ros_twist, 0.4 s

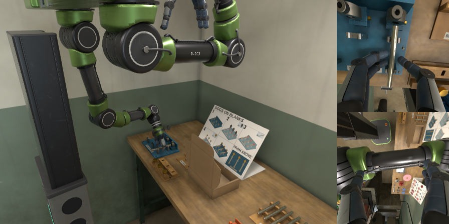R 261 -219 1630, 0 0 -100, 100 0 0, 126, tips 0 -75 146, 12 74 147, -12 74 147. L 487 234 899, 15 -3 -99, -14 -99 0, 20, tips 0 19 145, 12 -18 147, -12 -18 147. Base. Camera -189 -737 1642, 55 74 -39, 80 -60 0

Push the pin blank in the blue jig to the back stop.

right_twist: {linear: {x: 0.000, y: 0.000, z: 0.000}, angular: {x: 0.00, y: 0.00, z: 0.00}}
right_gripper: {position: 0.126}
right_thumb: {thumb_x: 0.000, thumb_y: 0.000, thumb_z: 0.000}
right_index: {index_x: 0.000, index_y: 0.000, index_z: 0.000}
right_middle: {middle_x: 0.000, middle_y: 0.000, middle_z: 0.000}
left_twist: {linear: {x: -0.068, y: 0.026, z: 0.054}, angular: {x: 0.00, y: 0.00, z: 0.00}}
left_gripper: {position: 0.020}
left_thumb: {thumb_x: 0.000, thumb_y: 0.000, thumb_z: 0.000}
left_index: {index_x: 0.000, index_y: 0.000, index_z: 0.000}
left_middle: {middle_x: 0.000, middle_y: 0.000, middle_z: 0.000}
cmd_vel: {linear: {x: 0.000, y: 0.000}, angular: {z: 0.000}}
